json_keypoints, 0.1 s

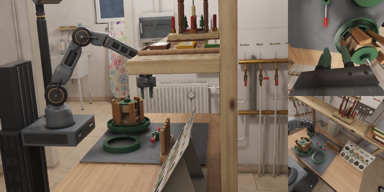R 492 159 215, 0 0 -100, -94 -35 0, 32. Base. Camera 875 -1728 657, -20 95 -22, 98 19 -6
{"arm": {"points": [492.2, 159.5, 334.9, 516.4, 168.0, 214.8, 467.7, 150.0, 214.9]}, "base": [0.0, 0.0, 0.000]}

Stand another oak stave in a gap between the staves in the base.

{"arm": {"points": [522.4, 115.9, 325.8, 547.2, 122.5, 205.8, 497.2, 108.4, 205.9]}}
